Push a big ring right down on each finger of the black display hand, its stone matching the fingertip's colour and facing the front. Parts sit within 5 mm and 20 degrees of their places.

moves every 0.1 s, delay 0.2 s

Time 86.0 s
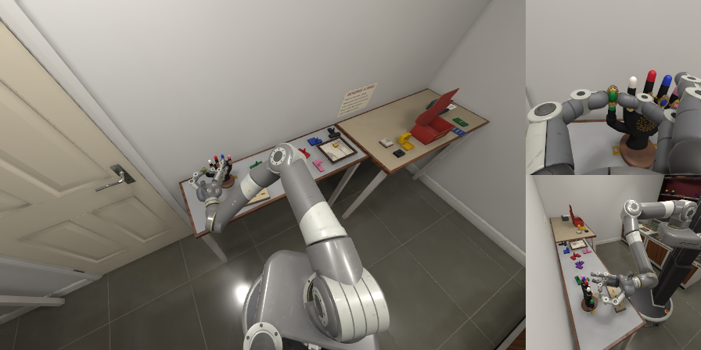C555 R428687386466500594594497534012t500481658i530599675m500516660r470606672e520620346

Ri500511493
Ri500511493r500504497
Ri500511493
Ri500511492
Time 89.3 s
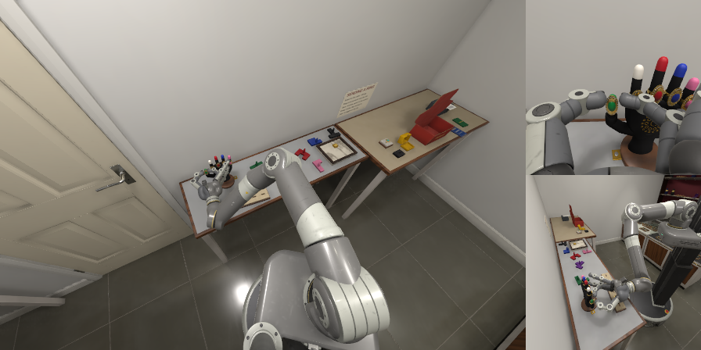C555 R426694393465499594594496535017t500479658i530624657m500518660r470617663e517623345

Ri500503497
R500500500i500503497r500503498
Rt500504500i500503497m500496500
R500501502t500505500i500504496m500495500
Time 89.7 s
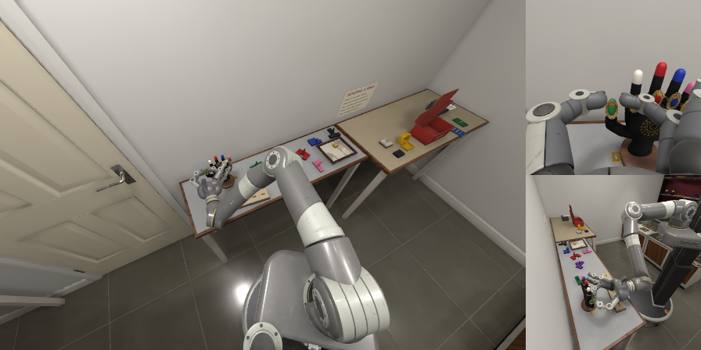C555 R426693393465499594594496534016t500479658i530621661m500519660r470624658e517623345

Rm500495500
R500502502t500499500m500499500
R500504501t500502498i500503497m500495497r500499500
R500506501t500506496i500499500m500489494r500496503
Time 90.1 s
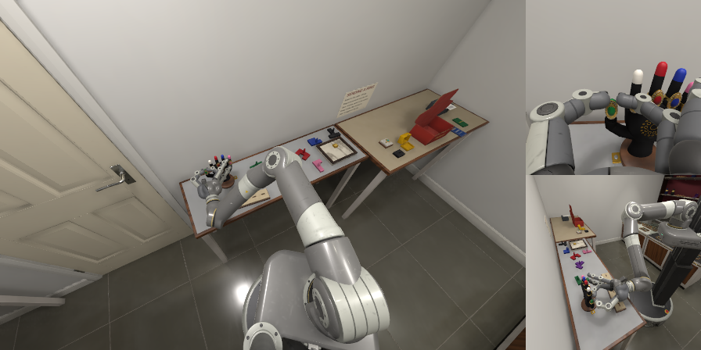C555 R426694394466499594594496534008t500483658i530620661m500513660r470623658e517623345

R500508502t500509495i500496503m500487492r500493506
R500511502t500506498i500494504m500491496r500493505
R500514503i500496503r500494504
R500514501t500502500m500496499
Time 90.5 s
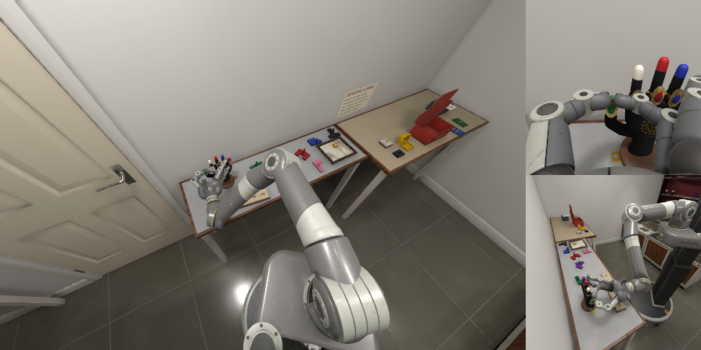C554 R426697394466499594594496534001t500485656i530610669m500510658r470613667e516625345

R501514499t500501500i500504497m500498500r500496503
R501514500i500504497r500497502
R501512500r500499501
Ri500502498m500499499
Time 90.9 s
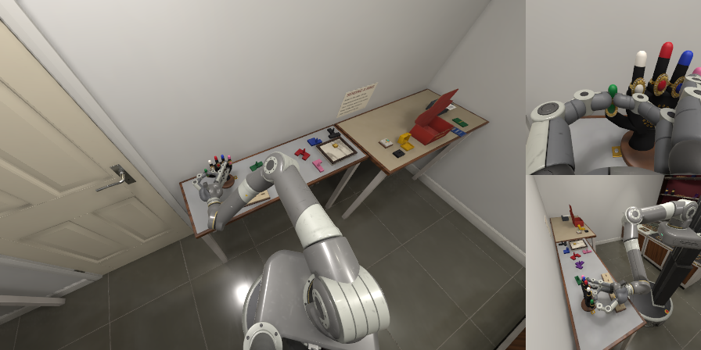C555 R427701393466499594594496534001t500485657i530611669m500510659r470609670e515629344

R500507501t500499500i500503498r500501499
Ri500504497m500500499r500504497
Ri500505496r500505496
R501504500t500501500i500503497r500502498
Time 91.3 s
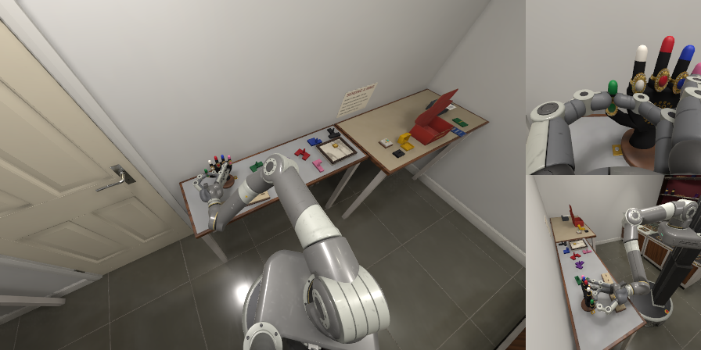C554 R426702394466498594594496534004t500484657i530612667m500512659r470610669e515630344

R502500498t500501500i500501500m500499500r500498501
R503495495t500499500i500500501m500501500r500497503
R507487491t500498500m500502500e506490503
R511480486500499500500t500497499m500503500
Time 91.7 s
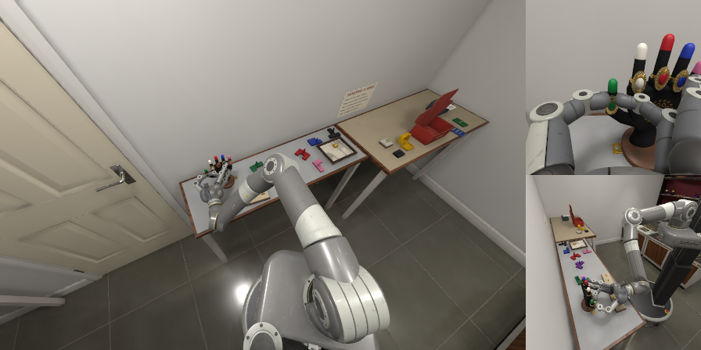C555 R427701392466499594594496534006t500483658i530612668m500512659r470611668e516629344

R518473486500497500500t500494499i500503498m500507500r500502498
R524467490500496501500t500486500i500508494m500515500r500508494
R529464494500495501500t500482503i500506495m500520502r500510493
R531463496500494501500i500506495r500511491e532454502
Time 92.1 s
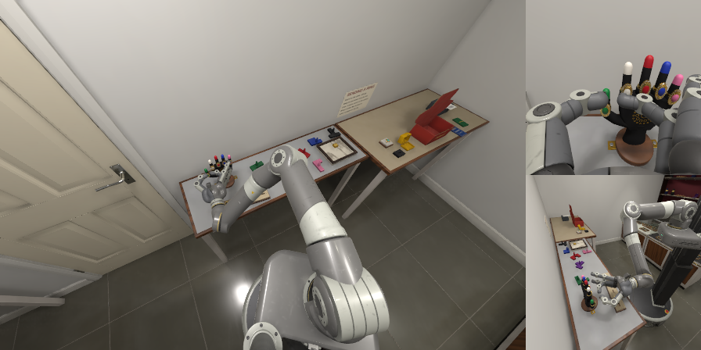C555 R435690387462500593592496538020t500477657i530614666m500520659r470612667e525619347

R528467499500495501500i500505496r500507494
R523472500500496501500
R517480501t500498500i500505496r500505496
R512487501i500505495
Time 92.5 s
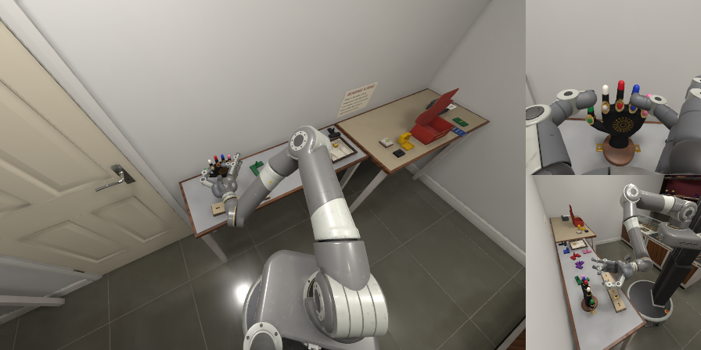C555 R446675386455500589589498545048t500463659i530619662m500535661r470621660e537600347

R505493501i500504496
R501497500i500504496
Ri500503497
hold
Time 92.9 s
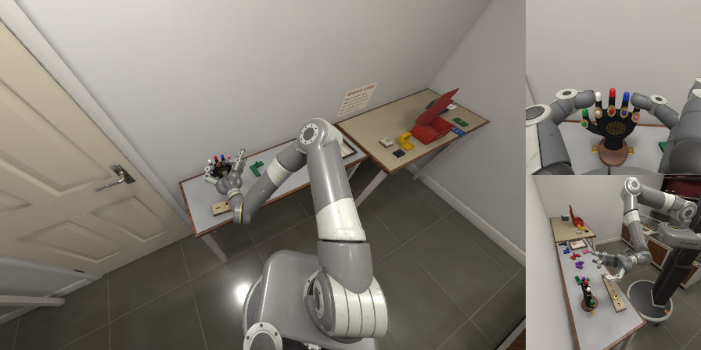C555 R449672386454500589589498546049t500462659i530620661m500535661r470624657e541596346

hold
Ri500503497
Ri500503497
Ri500503497
Ri500503497
Ri500503497
Ri500504496
hold
Ri500506495
hold
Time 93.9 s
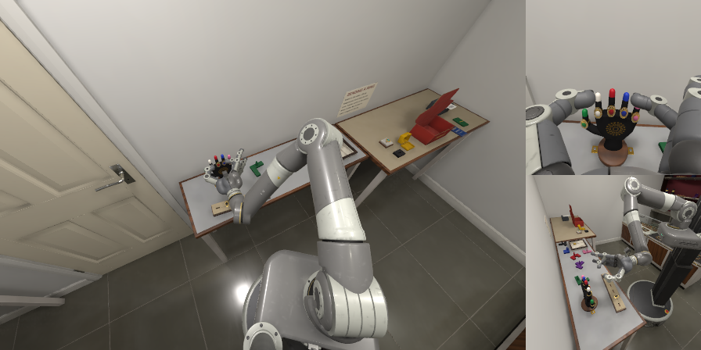C555 R449672386455500589589498545049t500462659i530615665m500535661r470624657e541596346

hold
Ri500505496
Ri500505496
Ri500505496
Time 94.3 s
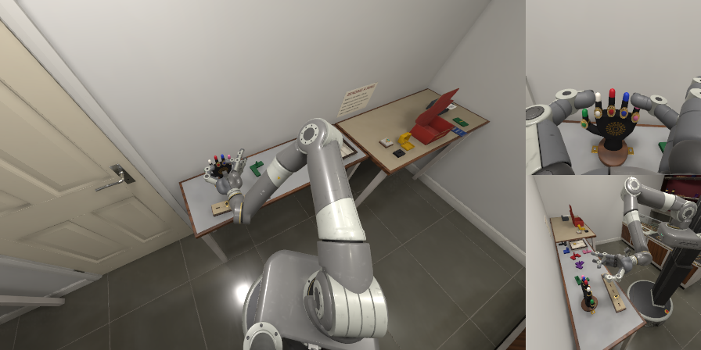C555 R449672386455500589589498545049t500462659i530618662m500535661r470624657e541596346

Ri500504496
Ri500503497
done
